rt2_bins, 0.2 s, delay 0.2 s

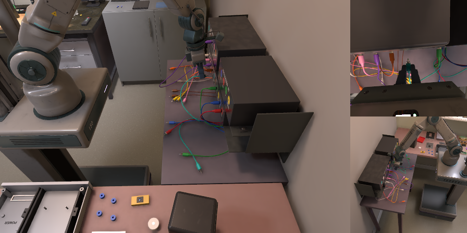R 552 195 938, 19 0 -98, 2 -100 0, 11. Base. Camera 476 -540 1427, -4 71 -70, 100 1 -4

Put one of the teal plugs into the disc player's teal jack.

0 133 128 128 128 128 128 255 128 128 128
